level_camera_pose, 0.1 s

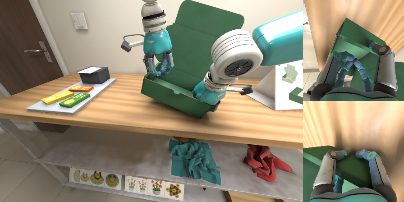R 189 213 321, 13 86 49, -83 37 -43, 24, tips 0 -22 124, 16 0 122, 0 15 120, -14 0 120. L 32 103 354, 17 96 24, -80 -1 61, 47, tips 0 51 125, 7 0 116, 0 -9 116, -7 0 116. Base. Head 12 32. Camera 239, 0 53 85, 100 0 0
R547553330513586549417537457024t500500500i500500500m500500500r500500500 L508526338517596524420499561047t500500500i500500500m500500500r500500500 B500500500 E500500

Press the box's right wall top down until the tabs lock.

R547553331512586550418537456017t500508497i495500498m500502501 L508526338517596524420499560001t500456491i499500500m500501499r501500500
